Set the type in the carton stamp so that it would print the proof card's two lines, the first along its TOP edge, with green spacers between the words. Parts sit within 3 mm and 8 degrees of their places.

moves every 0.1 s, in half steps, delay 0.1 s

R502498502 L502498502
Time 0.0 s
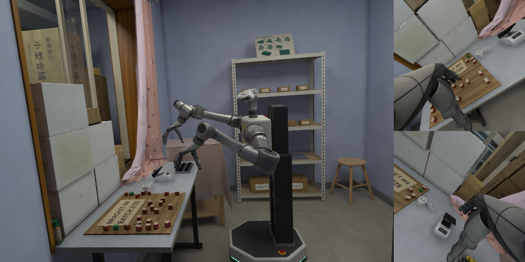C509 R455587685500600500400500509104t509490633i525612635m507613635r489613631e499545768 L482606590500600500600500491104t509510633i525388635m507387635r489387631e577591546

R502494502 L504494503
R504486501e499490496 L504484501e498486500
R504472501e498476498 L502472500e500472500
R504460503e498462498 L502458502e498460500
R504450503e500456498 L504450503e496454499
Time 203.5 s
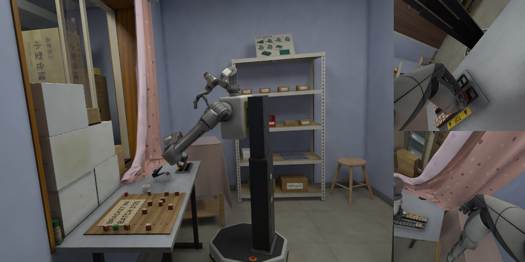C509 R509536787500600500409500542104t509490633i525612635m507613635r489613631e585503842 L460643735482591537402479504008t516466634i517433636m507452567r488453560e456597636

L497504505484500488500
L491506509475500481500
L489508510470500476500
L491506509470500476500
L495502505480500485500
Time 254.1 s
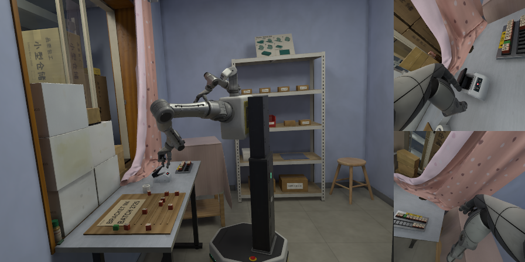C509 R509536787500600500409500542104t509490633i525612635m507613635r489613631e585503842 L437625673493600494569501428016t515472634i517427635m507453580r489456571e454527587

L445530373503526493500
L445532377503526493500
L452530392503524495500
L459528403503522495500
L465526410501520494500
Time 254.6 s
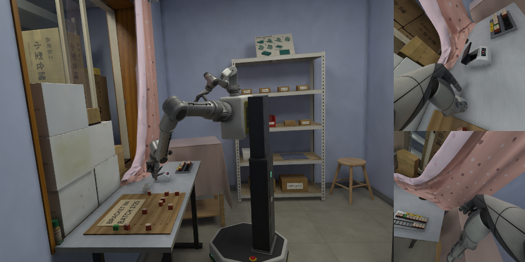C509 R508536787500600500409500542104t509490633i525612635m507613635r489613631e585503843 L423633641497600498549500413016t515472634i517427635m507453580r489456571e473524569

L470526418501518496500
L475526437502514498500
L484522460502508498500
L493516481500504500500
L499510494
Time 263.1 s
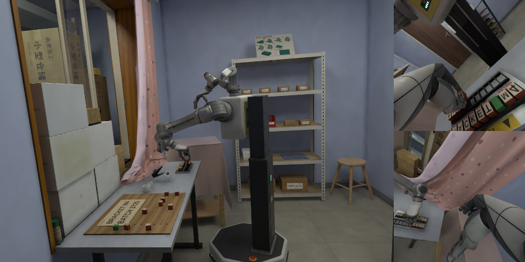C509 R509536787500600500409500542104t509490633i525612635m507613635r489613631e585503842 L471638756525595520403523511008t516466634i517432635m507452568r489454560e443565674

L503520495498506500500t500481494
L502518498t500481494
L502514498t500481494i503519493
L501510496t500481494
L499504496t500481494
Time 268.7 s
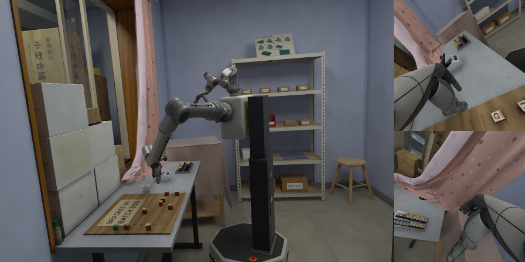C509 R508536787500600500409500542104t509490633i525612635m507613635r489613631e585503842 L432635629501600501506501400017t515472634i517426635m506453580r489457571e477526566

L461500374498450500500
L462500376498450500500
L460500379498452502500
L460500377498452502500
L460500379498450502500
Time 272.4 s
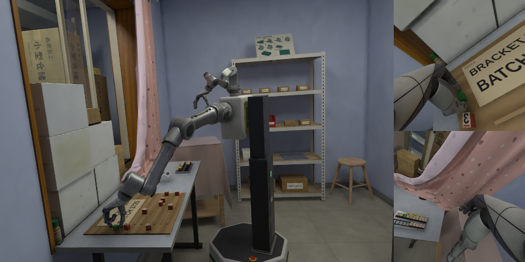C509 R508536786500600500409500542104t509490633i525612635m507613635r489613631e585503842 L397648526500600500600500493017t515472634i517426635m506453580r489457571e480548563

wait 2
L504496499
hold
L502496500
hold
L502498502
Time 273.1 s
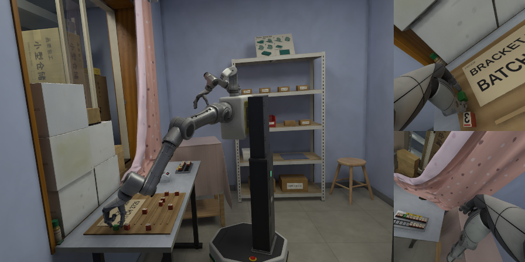C509 R508536786500600500409500542104t509490633i525612635m507613635r489613631e585503842 L398648525500600500600500493017t515472634i517426635m506453580r489457571e480547563

Lt500498500i499501500
Lt501494500i500505500
hold
Lt501495500i500505500
Lt501495500i500505500
Lt500496499i500505499
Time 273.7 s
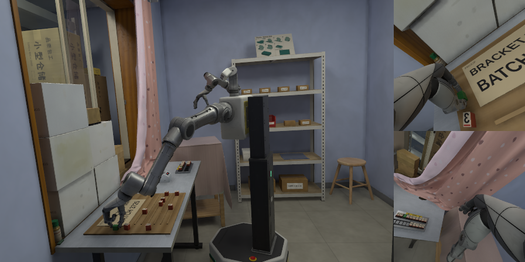C509 R508536786500600500409500542104t509490633i525612635m507613635r489613631e585503842 L398648525500600500600500493009t516467635i517430636m506453580r489457571e480548563

Lt501489496i502512496m500500497r500500498
Lt502482493i503518493r500500497
Lt502480493i503518493m500500496r500500497
Lt502480494i503518494m500500497r500500497
Lt501481494m500500497r500500497e511512494
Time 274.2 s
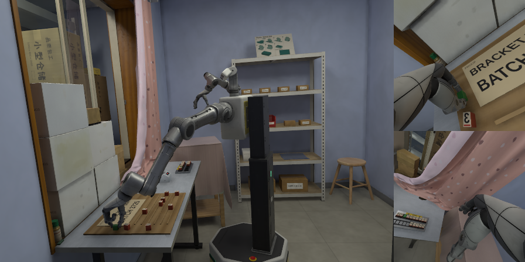C509 R508536786500600500409500542104t509490633i525612635m507613635r489613631e585503842 L398648525500600500600500493007t516466634i518432635m506453576r489456568e480548563

Lt502481494i502518494m500500497r500500497e521520489
Lt502481494m500500497r500499497e521524489
Lt502481494m500500497r500499497e519526491
Lt502481494m500500497r500499497e517524493
Lt502481494m500500497r500499497e516524496
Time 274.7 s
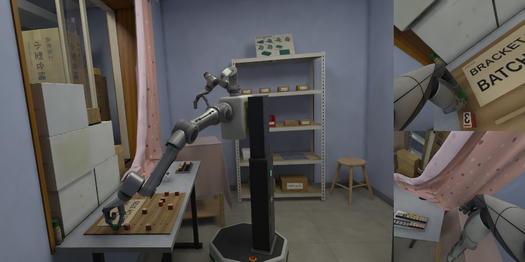C509 R508536786500600500409500542104t509490633i525612635m507613635r489613631e585503842 L398648525500600500600500493007t516465634i517432635m507453572r489455563e484552561

Lt502481494m500499497e514526496
L504494499t502481494r500499499e514520498
L504488501t502481494r500499499e510506497
L502476502t502481494e505488495
L502464502t502481494e505472493
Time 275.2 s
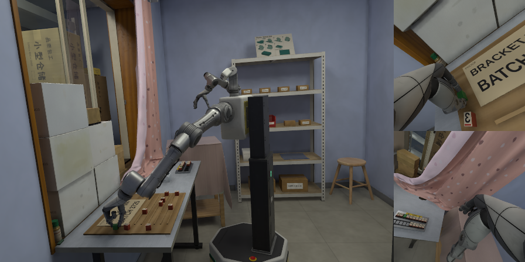C509 R508536786500600500409500542104t509490633i525612635m507613635r489613631e585503843 L398647525500600500600500493007t516465634i517432635m507452568r489454560e488556560

L505454507t502481494
L509450519t502481494m500499499
L515452536502500498500t501481494
L523460561t501481494
L531470588502500498500t501481494
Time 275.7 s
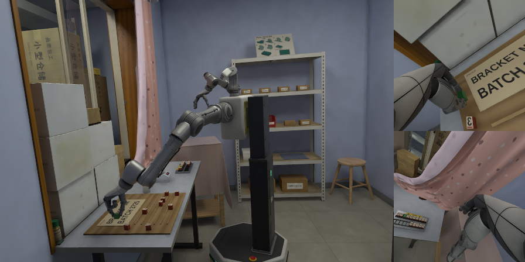C509 R508536786500600500409500542104t509490633i525612635m507613635r489613631e585503842 L399636531500600500600500493008t516465634i517432635m507451567r489454560e491542556

L540484609504500497500t501481494
L544492623505500495500t501481494
L547498627505502495500t501481494
L545498627505502495500t501481494
L545496627505500495500t501481494
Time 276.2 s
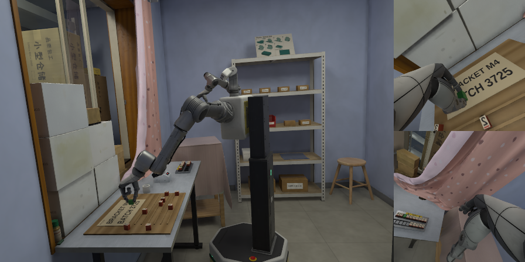C509 R508536787500600500409500542104t509490633i525612635m507613635r489613631e585503842 L409633562504600503600497493008t516465634i517432635m507451567r489454560e498525555

L545494627505500495500t501481494
L545496627t501481494
L545498627505502495500t501481494
L545498625505502495500t501481494
L545496625505500495500t501481494e484528502
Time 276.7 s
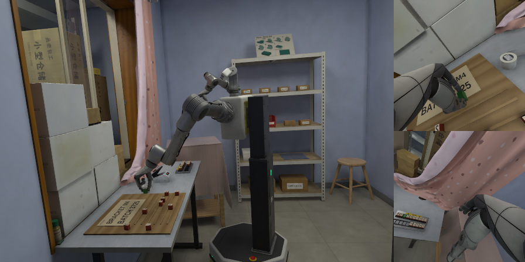C509 R508536787500600500409500542104t509490633i525612635m507613635r489613631e585503843 L422633600508599507599493493008t516465634i517432635m507451567r489454560e498525555

L545496625t501481494
L544496623503502495500t501481494
L545498625505502495500t501481494
L543498625505500495500t501481494
L543498625503500495500t501481494
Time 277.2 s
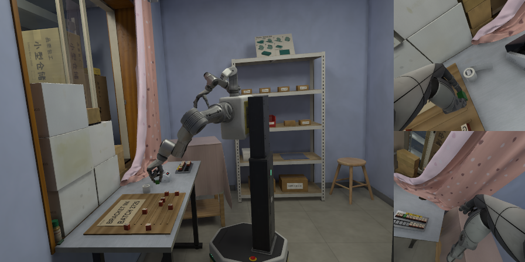C509 R508536787500600500409500542104t509490633i525612635m507613635r489613631e585503842 L432633631511599510599490492008t516465634i517432635m507451567r489454560e495540555

L543498627503502495500t501481494e458620543
L543498625503502495500t501481494e452618558
L543500625503500495500t501481494e448620574
L545500625503500495500t501481494e449616590
L545498625505500495500t501481494e449606605
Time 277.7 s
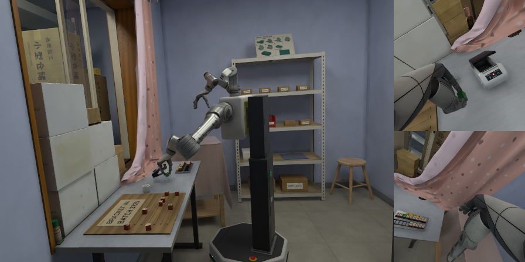C509 R508536787500600500409500542104t509490633i525612635m507613635r489613631e585503842 L443633665515598513599486492008t516465634i517432635m507451567r489454560e484573567

L545498625505500495500t501481494
L542498623503500495500t501481494
L542498623503500495500t501481494e452566630
L543500625503502495500t501481494e455550634
L542498623503502495500t501481494e469546636
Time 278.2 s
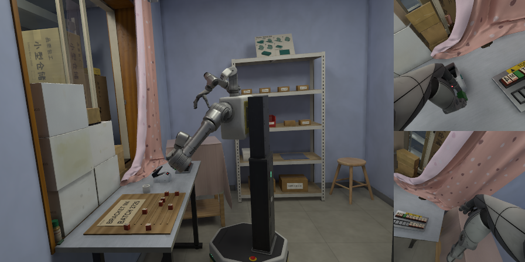C509 R508536787500600500409500542104t509490633i525612635m507613635r489613631e585503842 L454633700519597516598482491008t516465634i517432635m507451567r489454560e471598599

L544498623503500495500t501481494e482542638
L544498623505500495500t500481494e492534637
L542498621t500481494e499526632
L541498615503500495500t500481494e506516622
L537498602503500495500t500481494e510508606
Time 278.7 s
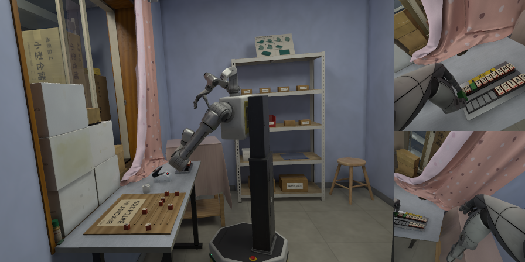C509 R509536787500600500409500542104t509490633i525612635m507613635r489613631e585503842 L466633734523596518597479490008t516465634i517432635m507451567r489454560e466608636

L527498577504500497500t500481494e509504577
L517502550504500499500t500481494e507502549
L510506525504500499500t500481493
L503510508t500481493
L502514500t500481494
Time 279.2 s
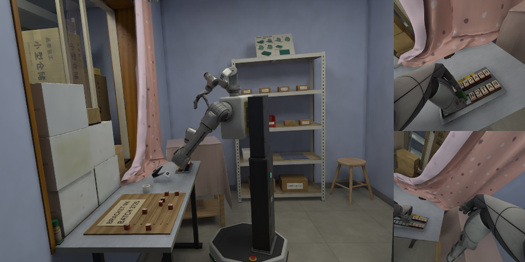C509 R509536787500600500409500542104t509490633i525612635m507613635r489613631e585503842 L471634750525595520597477490008t516465634i517432635m507451567r489454560e468609655

L502516498t500481494i503519494
L502514498t500481494
L500510498t500481494
Lt500481493i503519493
Lt500481493
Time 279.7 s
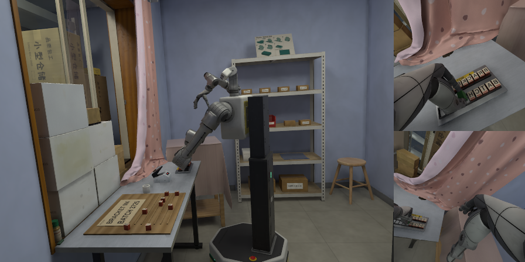C509 R509536787500600500409500542104t509490633i525612635m507613635r489613631e585503842 L471638750525595520597477490008t516465634i517432635m507451567r489454560e469611654

Lt500481493
L502500498t500481494
Lt500481494
Lt500481494
Lt500481494
Lt500480494
L499498494t500480494i503518494
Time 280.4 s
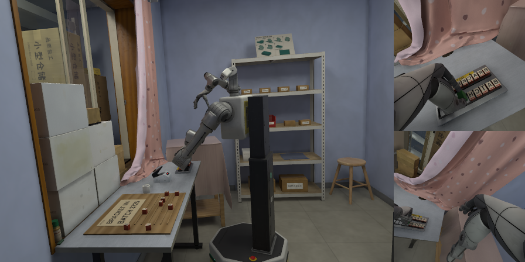C509 R509536787500600500409500542104t509490633i525612635m507613635r489613631e585503842 L471638750525595520597477490008t516466634i517432635m507451567r489454560e469611654

Lt500480494
Lt500480493
Lt500481493
Lt500481493
L500500498t500481493
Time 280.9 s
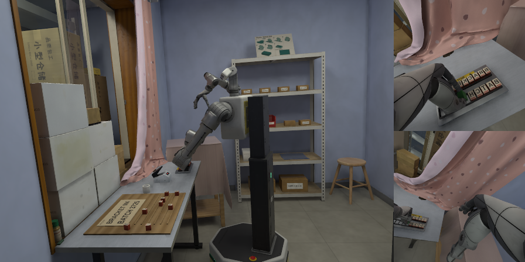C509 R509536787500600500409500542104t509490633i525612635m507613635r489613631e585503842 L471638750525595520597477490008t516465634i517432635m507451567r489454560e469611653

L502508500498498500500t500481493
L502516500498496500500t500481494
L502518502t500481494
L502516502t500481494
L504512499t500481494
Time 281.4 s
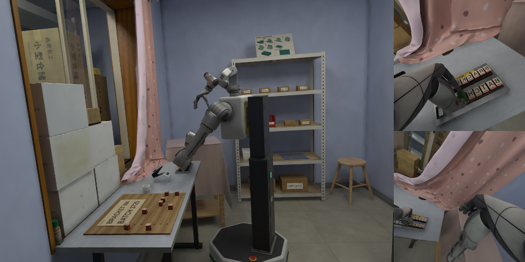C509 R509536787500600500409500542104t509490633i525612635m507613635r489613631e585503842 L471642751524595520597477492008t516465634i517432635m507451567r489454560e471612654

L502508498t500481493
L497504496t500481493
L495500493t500481494
L497500494498500502500t500481494
L502502498497500505500t500481494
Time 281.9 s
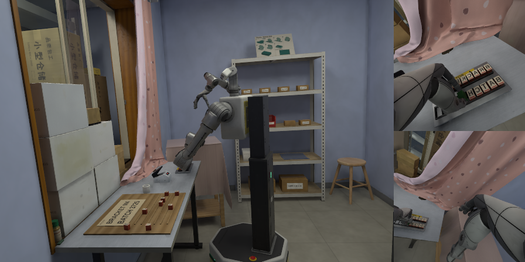C509 R509536787500600500409500542104t509490633i525612635m507613635r489613631e585503842 L471643750524595520597477492008t516465634i517432635m507451567r489454560e471612653

L506504501490500514500t500481494
L511506506483500523500t500481494e495488547
L513508508476500530500t500481494
L513508508474500532500t500481494
L509504505483500523500t500481494
